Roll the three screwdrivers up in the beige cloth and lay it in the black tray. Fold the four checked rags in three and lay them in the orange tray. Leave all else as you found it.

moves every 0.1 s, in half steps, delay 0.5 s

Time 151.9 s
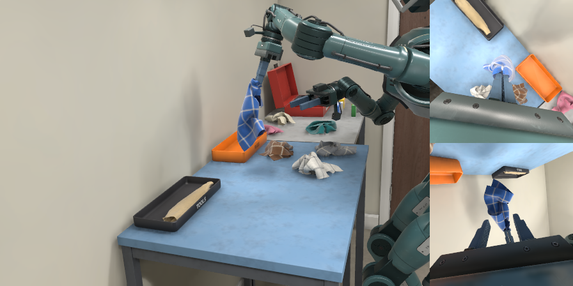C516 R563571596409518463537500407050e662597661 L531549583466594493480500598002e559513514

hold
hold
R498500501500496500500 L500500500497514500500
R497502503500492503500 L500500500493530498500
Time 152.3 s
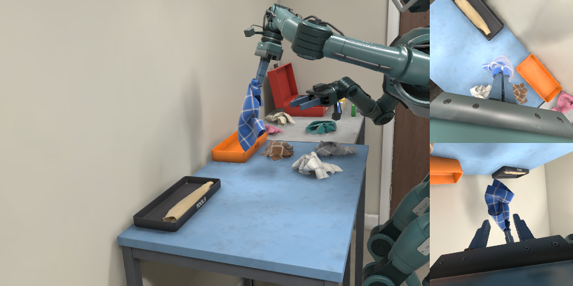C516 R563571596409518463537500407050e662597661 L531549583466594493480500598002e559513514

R497502505500492503500 L502500499492538499500
R497502505500490500500 L503502500492536499500
R497502505500490500500 L502502499492536499500
R496502508500490500500 L502502499493536498500
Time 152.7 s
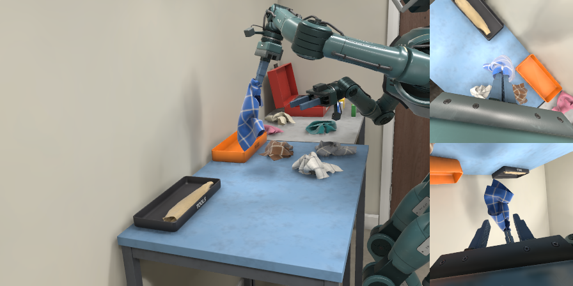C516 R563571596409518463537500407050e662597661 L531549583466594493480500598002e559513514

R496504508500490500500 L503500497493536498500
R495502509498490501500 L503500497492538499500
R495502507498490501500 L503500497492536499500e501496489
R495502507500490500500 L504502499492536499500
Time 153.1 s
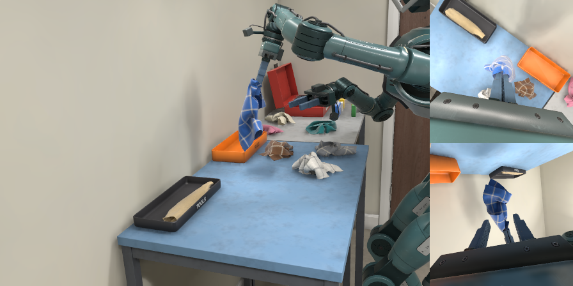C516 R562571597411517457543500410050e662594666 L532549583465594496504506600002e559513512

R496504508500490500500 L504500499492536499500
R495504509500490500500 L503502497493536498500
R495504509500490500500 L503502497493536498500
R495502509500490500500 L503502497492536499500
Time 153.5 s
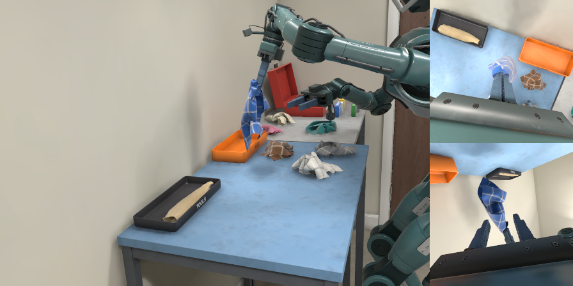C516 R561572599414516451550500413050e663589671 L532549583466594500531511594002e558514510

R495502507498490501500 L504500499492538499500
R494502508498490501500 L504500499492538499500
R495504507500490500500 L503502497492536499500
R497502505501490502500 L503502497492536499500
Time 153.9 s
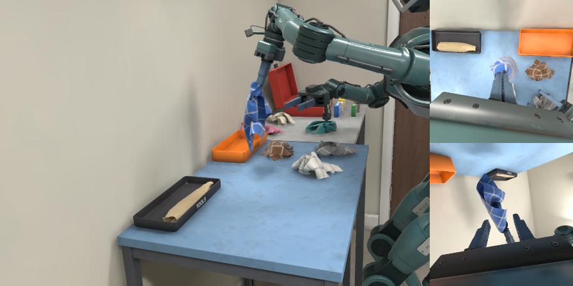C516 R560572601418516445556500417050e662582676 L533549582467594504555516582002e558514507

R497502500498488501500 L504500499493536498500e501500492
R494502502498490501500 L504500499493536498500
R493502501500492500500 L503500497492532499500
R495504504500492500500e447360504 L504502499492530499500
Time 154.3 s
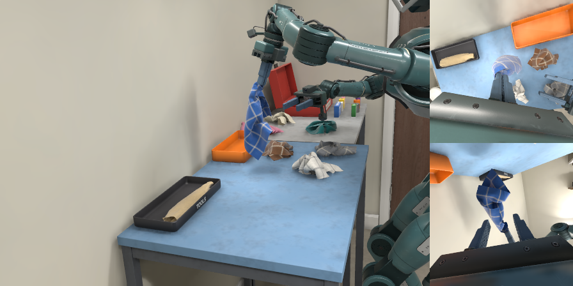C516 R559573602423515438562500422050e660573682 L534549582470595507576519562002e558515505

R496504514502494499500e458378496 L504502499493532498500e500500500
R495502517502494499500 L503502497493534498500
R497502505500490500497 L504500499493536501500
R496502498500490500500 L504500499493536501500
